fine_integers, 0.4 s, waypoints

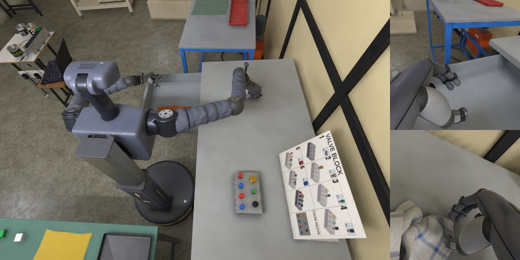R 520 -662 882, 13 -4 -99, -30 -95 0, 29, tips 15 25 124, 24 69 126, 6 69 126, -10 40 66, -21 39 60. L 597 -1 902, 5 -67 -74, -100 3 -9, 40, tips 14 -19 124, 24 -74 126, 6 -75 125, -10 -40 66, -22 -39 60. Base. Camera -394 -474 1919, 51 14 -85, 11 -99 -10
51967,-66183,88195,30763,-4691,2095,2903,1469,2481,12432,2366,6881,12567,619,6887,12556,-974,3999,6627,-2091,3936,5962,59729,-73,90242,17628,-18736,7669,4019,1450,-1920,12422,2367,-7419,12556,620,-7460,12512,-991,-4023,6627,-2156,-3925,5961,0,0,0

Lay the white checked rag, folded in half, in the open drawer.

52042,-66134,88162,30764,-4684,2082,1389,1477,3178,12429,2365,5898,12568,618,5992,12555,-981,3997,6630,-2138,3938,5894,59749,-67,90218,17630,-18733,7665,4041,1460,-1903,12424,2365,-7436,12559,617,-7465,12508,-997,-4052,6579,-2137,-3929,5921,9,0,0
